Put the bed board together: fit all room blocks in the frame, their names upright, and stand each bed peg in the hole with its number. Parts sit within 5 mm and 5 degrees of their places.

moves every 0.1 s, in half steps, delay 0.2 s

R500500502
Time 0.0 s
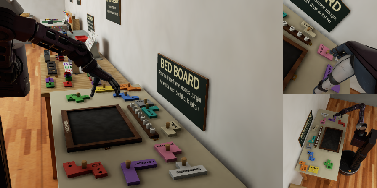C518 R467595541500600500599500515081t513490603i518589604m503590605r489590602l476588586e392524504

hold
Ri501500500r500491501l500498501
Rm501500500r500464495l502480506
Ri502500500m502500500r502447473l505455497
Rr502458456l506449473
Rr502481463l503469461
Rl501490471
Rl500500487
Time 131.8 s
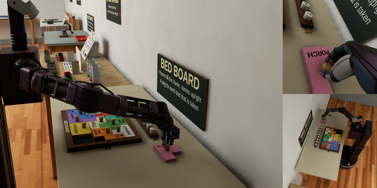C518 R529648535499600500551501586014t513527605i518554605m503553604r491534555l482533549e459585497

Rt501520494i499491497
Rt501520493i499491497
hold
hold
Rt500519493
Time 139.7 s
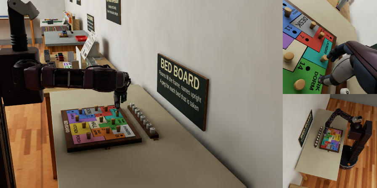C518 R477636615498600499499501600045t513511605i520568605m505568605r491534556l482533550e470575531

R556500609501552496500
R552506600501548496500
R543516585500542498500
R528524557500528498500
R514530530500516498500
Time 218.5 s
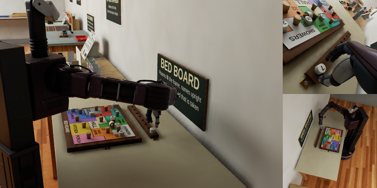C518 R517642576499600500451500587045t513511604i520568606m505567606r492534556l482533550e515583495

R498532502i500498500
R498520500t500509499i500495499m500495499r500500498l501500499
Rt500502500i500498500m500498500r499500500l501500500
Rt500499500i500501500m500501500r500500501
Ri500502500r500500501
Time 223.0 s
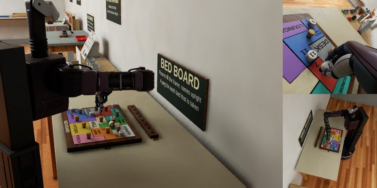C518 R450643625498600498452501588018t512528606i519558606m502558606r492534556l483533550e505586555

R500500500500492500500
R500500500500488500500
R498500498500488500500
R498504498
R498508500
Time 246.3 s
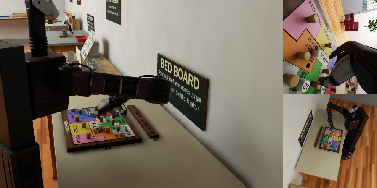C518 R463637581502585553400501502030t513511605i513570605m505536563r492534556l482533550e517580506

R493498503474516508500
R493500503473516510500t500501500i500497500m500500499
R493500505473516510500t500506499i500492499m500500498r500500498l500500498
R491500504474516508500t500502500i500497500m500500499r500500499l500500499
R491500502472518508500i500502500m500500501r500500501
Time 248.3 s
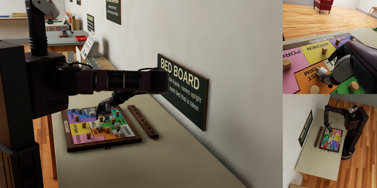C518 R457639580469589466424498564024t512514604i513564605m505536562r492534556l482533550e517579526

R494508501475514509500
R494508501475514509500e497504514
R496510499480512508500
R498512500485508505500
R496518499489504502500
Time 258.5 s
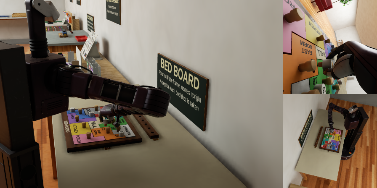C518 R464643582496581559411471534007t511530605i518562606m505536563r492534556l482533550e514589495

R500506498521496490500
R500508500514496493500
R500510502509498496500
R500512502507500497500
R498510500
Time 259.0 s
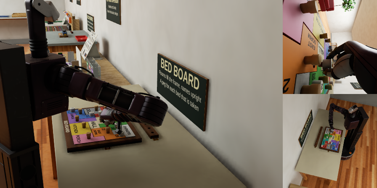C518 R465644582500570571408473527007t511530605i518562606m505536563r492534556l482533550e511595490

hold
R498500502
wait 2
R497500503
hold
R497502503
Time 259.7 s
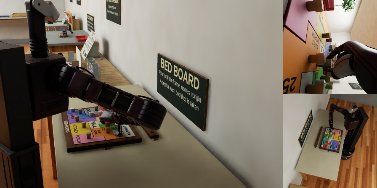C518 R465646582501569573408473527007t511530605i518562606m505536563r492534556l482533550e511596489

R497502503
R497504503
R497504503
R498506502500498498500
R498506502
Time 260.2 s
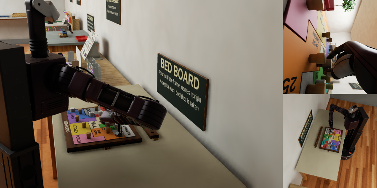C518 R465646583501569572408473527007t511530605i518562606m505536563r492534556l482533550e511597490

R498506502500500500500
R498506502
R498506502
R500506502
hold
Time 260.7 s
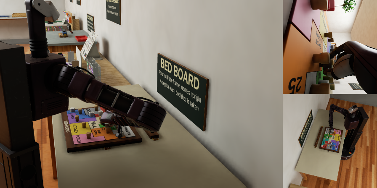C518 R465648583501569573407473526007t510530605i518562606m505536563r492534556l482533550e510598490

R498502502
hold
hold
Rt500496500i500504500
Rt501497499i500505500
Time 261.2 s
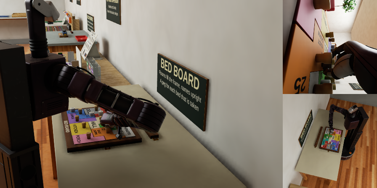C518 R465649583501569573407473526007t510530605i518562606m505536563r492534556l482533550e510599490

Ri500505500
Rt501496500i500504500
Rt499494500
Rt499495500i500502499
Rt499498500
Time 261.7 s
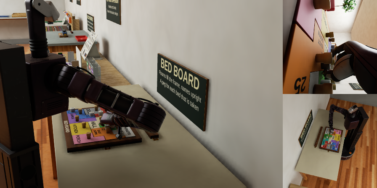C518 R465649583501569573407473526014t511526604i518568606m505536563r492534556l482533550e510599490

hold
Ri500499500
Ri500499500
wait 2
R498482500
R498464500
R498462502496500499500e514458509
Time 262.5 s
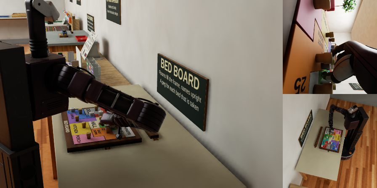C518 R465649583501569573407473526018t510522604i518568605m505536563r492534556l482533550e510598490

R497470503492500500500e517456516
R495480505485502503500e519454527
R495488503479502503500e516460528
R495490503477504503500e509478523
R497492503475504503500e506488520
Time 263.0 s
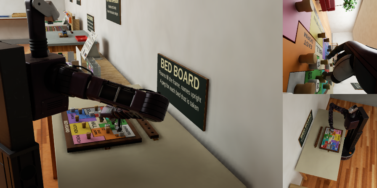C518 R465641583501574567408474529018t510522604i518568605m505536563r492534556l482533550e514587494

R497492505472504504500
R497494503471504504500
R497494503471506504500
R497494503471506502500
R495494505469506501500
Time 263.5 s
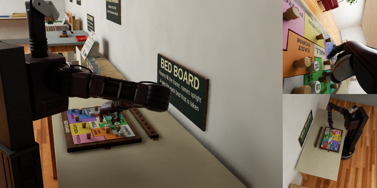C518 R465640583500588547410480538018t510522604i518568605m505536563r492534556l482533550e516584501

R495496505469504501500
R495496505471504502500
R497496503471506502500
R497496503471506502500
R495496503471506502500
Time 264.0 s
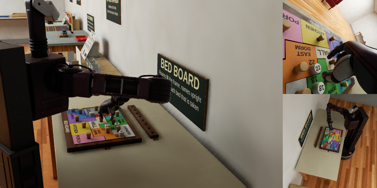C518 R464639583500598522412490546018t510522604i518568605m505536563r492534556l482533550e518580511

R495496503475504501500
R497498503480504500500
R497498503488502499500
hold
hold
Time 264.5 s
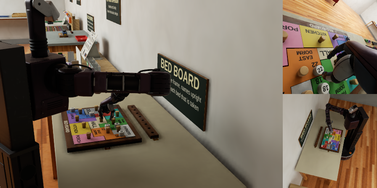C518 R464638583500600499414500551018t510522604i518568605m505536563r492534556l482533550e518577519

hold
R498500500t499495500i499496500m500499501
Rm500501503
Ri500497500
Rt500498500m499501503
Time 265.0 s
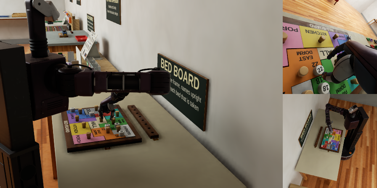C518 R464638583500600499414501551019t510519604i517566605m505536564r492534556l482533550e518577519

Rm499501503
hold
Rm500501503
Rm500501503
Rm500501503
Rm500501503
Rm500501503
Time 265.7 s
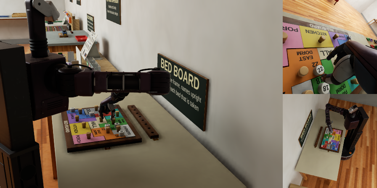C518 R464638583500600499414501551022t509517604i518565605m504539571r492534556l482533550e518577519

Rm500502503
hold
Rt500497501i500503501m500502505
Rt501489501i501511501m500508515
Rt502480501i502519500m500524527
Rt503477498i502519498m501537525
Rt502483497i501513497m501539514
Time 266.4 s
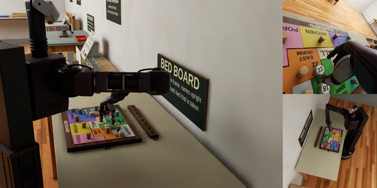C518 R464638583500600499414501551044t510507606i519576607m504549591r492534556l482533550e518577519

Rm501527504
Rt501496499
Ri500501500
hold
Rt500514502i500488502m500492500
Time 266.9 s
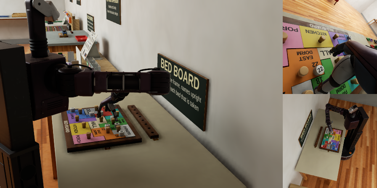C518 R464638583500600499414501551081t513489603i520590604m505590606r492534556l482533550e518577519

R498502500t500518501i500485501m500488499
R498504500t500515501i500487501e500496502
R498506502t500512500i500490500m500489500
R498506502i500489500m500488500
R498506500t500508500i500490499m500488500
R498504500502500500500i500496500m500490500
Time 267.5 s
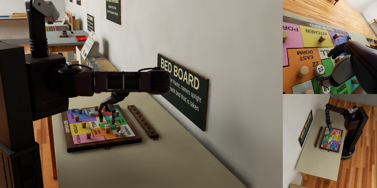C518 R464639583500600499414501551051t513509605i520571606m505575605r492534556l482533550e518577519

R498504502i500496500m500495500
R498504502t499500500i500499500m500499500r500500499
R498504502t500506499i500495499m500498499
R498504500t500501500i500499500m500499500
R498506500500500498500t501507499i500496500m500496500r500500499
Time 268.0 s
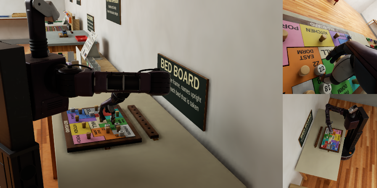C518 R464641583500600500414500551036t513515605i520563605m505564605r492534556l482533550e518578519

R498508500t500499500i500501500m500500501r499500500l500500501
R498514502
R498520502m500501500r500500501
R498522500
R498522500
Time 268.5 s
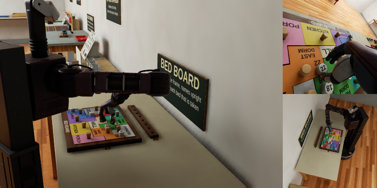C518 R464643583500600500414500551031t513518604i520561605m505562606r491534555l482533550e518580520

R498520500
R498518502
hold
hold
R498500500
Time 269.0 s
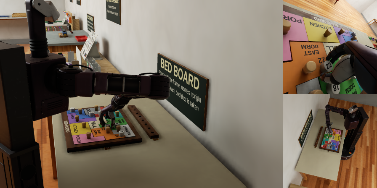C518 R464649583500600500414500551032t513517604i520562605m505562605r492534556l482533550e517582520

hold
Rt501508501i498497501m498496501
Rt500508501i499497501m498495500
Rt500509500i500497500m498495499
Rt501511499i500495500m500494499
Rt501512498i500495499m500494499
Rt501514497i500495500
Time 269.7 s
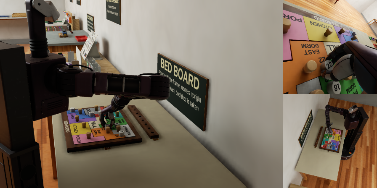C518 R464649583500600500414501551021t513525605i519559606m503557605r492534556l482533550e517582520

Rt501515496i500494499m500494498
Rt500515496
Rt499515496
hold
hold
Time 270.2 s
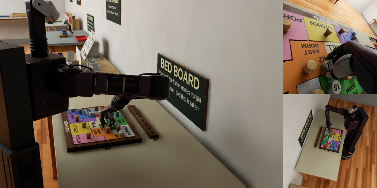C518 R464649583500600500414500551018t513527605i519558606m503556606r492534556l482533550e517582520

R498500502500486500500
R498500502500474500500
R498500502500468500500
R498500502500466500500
R498500502500462498500e496500528
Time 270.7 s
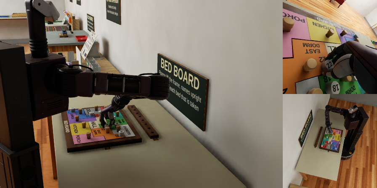C518 R464649583500600500409500541018t512527606i520558606m503556606r492534556l482533550e517583523

R498500500500462498500
R498500502500460500500
R498500502500456500500
R498500502500452498500
R498500502498448498500
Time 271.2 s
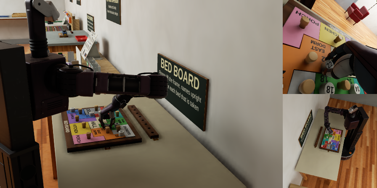C518 R464649583500600500400500506018t512528606i520559606m502557606r492534556l482533550e516584530

R498500502498446498500e488498544
R498500502500444498500e484486554
R498500502500440498500e480468561
R496500501500438498500e474450570
R496500501500438498500e470446569
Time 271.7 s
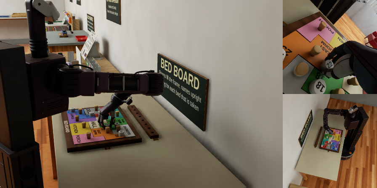C518 R464649584501600501409502458018t512528606i520559606m502557606r492534556l482533550e512582543

R498500500498436498500
R498500500498434498500
R498500502500434500500
R496500501500436500500
R496500501500438498500e447430562
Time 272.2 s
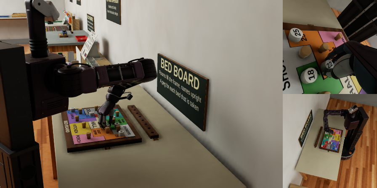C518 R464649584502600501448502415018t512528606i520558606m502557606r492534556l482533550e505575557

R496500501500440498500e441422561
R498500500500442498500
R496500499500446498500e469486528
R498500500500448498500
R498500500500450498500e466474525
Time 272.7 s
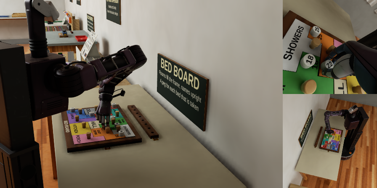C518 R463649584501600502501502400018t512527606i520558606m502556606r492534556l482533550e493564569

R498500500500454500500e464468523
R498500500500458500500
R498500498500460500500m501496499e490502508
R498500498500462498500
R498502498500464498500t499514496e497506503
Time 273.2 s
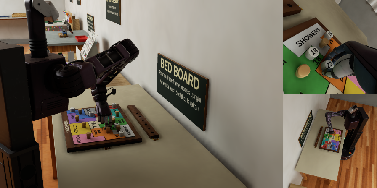C518 R463649584501600503542502409017t513528606i520559606m502555606r492534556l482533550e487559574

R498502498500468500500
R498500498502472500500
R498500498502482500500
hold
hold
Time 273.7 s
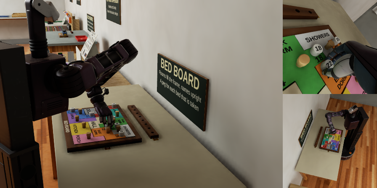C518 R463649584501600503567502426017t511528606i520559606m503557606r492534556l482533550e486559575

R500500500500506500500
R498500500500512500500
R498500500500510500500
hold
hold
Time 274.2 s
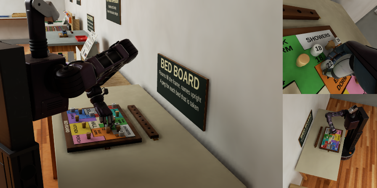C518 R463649584500600503564502423017t511528606i520559606m503557606r492534556l482533550e486560574

Rt500510497i499495499m500496499
Rt500503500i500498500m500499500
Rt500499500i500501500m500501500
Rt500497500i500503500m500503500
Rt500496500i499505500m499506500
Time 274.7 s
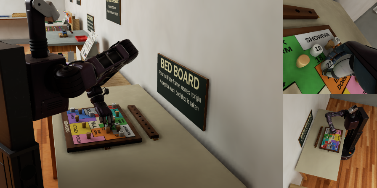C518 R463649584500600503564502423019t511527606i520560607m503558606r492534556l482533550e486560574

R498500500t501485498i499510499m501514499
Rt501488499i500504499m501515499
Rt501493499i500499499m502513499
Rm502507499
Rt501501500m502503499
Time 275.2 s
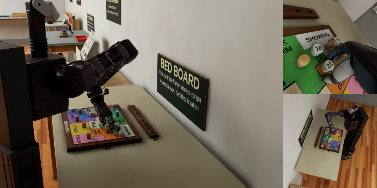C518 R463649584500600503564502423043t512514605i520566606m504572605r492534556l482533550e486560574

Rm501496500
Rm500491501
Rm499490501
hold
R498498500
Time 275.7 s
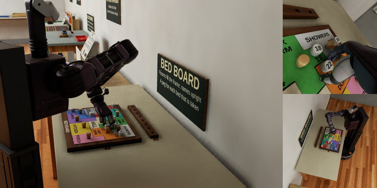C518 R463649584500600503564502423038t513515605i520564605m505567605r492534556l482533550e486560574

R498484500
R498468500e495468495
R498460500500502500500e493460492
R500464500500504500500e496466491
R502476500500512500500e500478492
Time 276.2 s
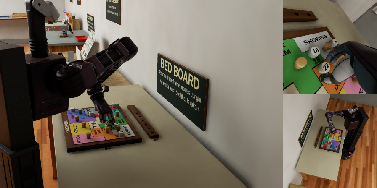C518 R463642584500600503563502422037t513515605i520564605m505564605r492534556l482533550e486554573

R504488501500518500500e497482495
R507494504500524500500e494484499
R507498504500526500500e498492498
R508500502498528500500e507502495
R508500502500528500500e512506492
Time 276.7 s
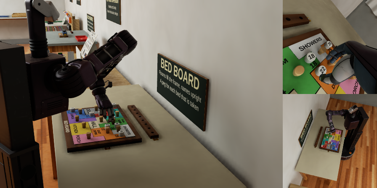C518 R465640584501600503549502413037t513515605i520564605m505564605r492534556l482533550e485550572

R508500502500528500500e514506491
R506500501500528500500e514508491
R506500501500528500500
R506500501500528502500
R508500502500528500500
